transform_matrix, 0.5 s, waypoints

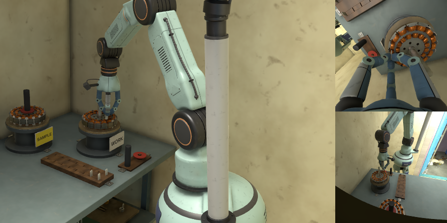R 319 -371 181, 0 1 -100, 19 -98 0, 2, tips 0 -7 146, 6 4 145, -10 6 147. Base. Camera 6 1157 806, 5 -93 -37, -99 -8 7
matrix: 0.983 0.186 0.002 0.319 0.186 -0.983 0.005 -0.371 0.003 -0.005 -1.000 0.181; gripper: 0.002; thumb: 0.000 -0.007 0.146; index: 0.006 0.004 0.145; middle: -0.010 0.006 0.147
base: 0.000 0.000 0.000

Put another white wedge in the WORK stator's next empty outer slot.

matrix: 0.982 0.180 -0.055 0.317 0.178 -0.983 -0.031 -0.366 -0.060 0.021 -0.998 0.174; gripper: 0.000; thumb: 0.000 0.000 0.142; index: 0.000 -0.003 0.140; middle: -0.010 0.005 0.147
